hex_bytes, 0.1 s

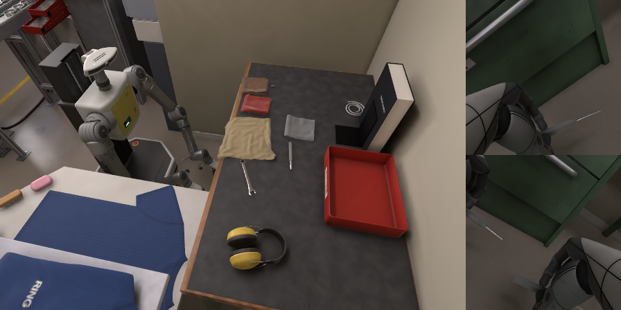R -252 1679 969, 1 100 3, 93 0 -36, 0, tips 17 37 122, 20 60 123, 7 48 69, -11 46 62. L -127 1689 1143, 0 100 -2, -98 0 19, 0, tips 18 -40 122, 20 -61 124, 7 -48 69, -11 -47 60. Base. Camera 1820, -1 78 62, 100 1 0

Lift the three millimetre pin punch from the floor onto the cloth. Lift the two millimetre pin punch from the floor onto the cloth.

8018007F7800800800FFF8008008008008008008008008008008008008027FD7F1800800800FFF800800800800800800800800800800800800800800800
